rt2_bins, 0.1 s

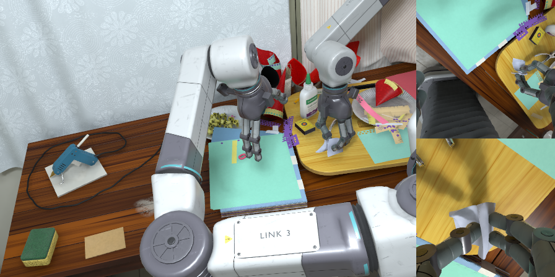R 425 -192 78, -3 6 -100, -97 24 5, 5, tips 0 -12 145, 12 11 146, -12 10 146. L 488 13 257, 0 -37 -93, 0 -93 37, 126, tips 0 75 145, 12 -74 147, -12 -74 147. Camera 24 723 917, 53 -58 -62, -80 -58 -14

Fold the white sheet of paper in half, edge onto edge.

0 128 127 129 128 119 148 244 128 128 128 128 128 128 128 128 128 128 128 128 128 128 128 0 128 128 128 128 128 128 128 128 128
